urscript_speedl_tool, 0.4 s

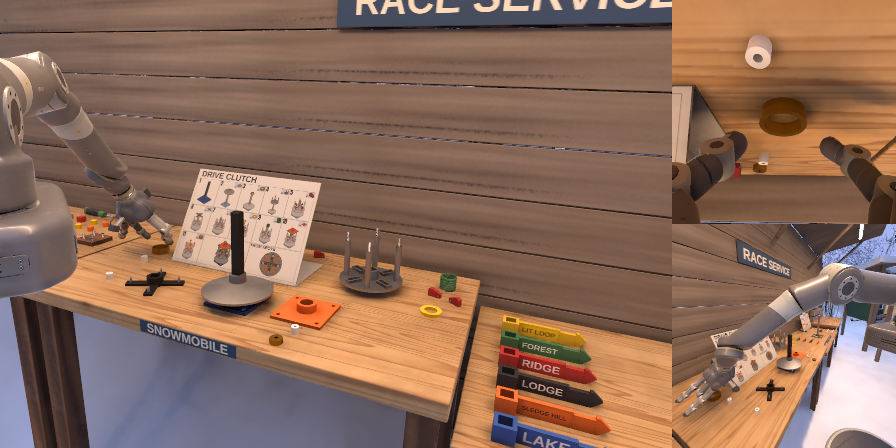R -546 440 1336, 23 83 50, -90 -1 43, 70, tips 0 -48 176, 30 119 162, 0 46 178, -30 119 162. Base. Camera 496, 1 27 96, 100 -5 0

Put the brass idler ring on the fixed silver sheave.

speedl(in_tool([-0.006, 0.006, 0.017, -0.01, 0.00, -0.02]), a=5)
rq_move(136)
set_thumb([0.000, 0.000, 0.000])
set_index([0.000, 0.004, -0.005])
set_middle([0.000, 0.000, 0.000])
set_ring([0.000, 0.004, -0.005])
set_base([0.000, 0.000, 0.000])
